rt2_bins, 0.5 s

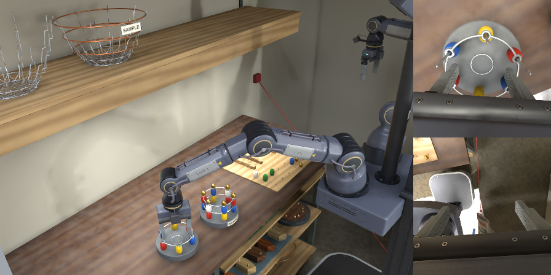R 278 -375 378, 0 0 -100, 0 -100 0, 110. L 394 711 64, -1 0 -100, -51 -86 0, 78. Base. Camera -429 1287 993, 65 -59 -48, -69 -73 -4

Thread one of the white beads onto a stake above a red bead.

0 128 128 128 128 128 128 0 128 120 183 129 127 129 167 128 128 128
